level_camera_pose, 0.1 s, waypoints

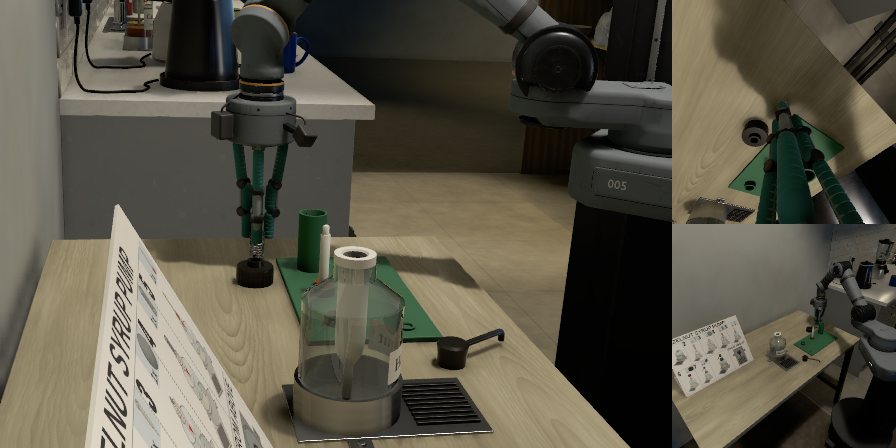R -95 417 1303, 0 100 0, -3 0 100, 21. Base. Camera 467, 2 29 96, 100 -5 0
R476604576500600500497500600021 B500500500

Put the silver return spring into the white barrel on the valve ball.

R476604576500600500498500600017
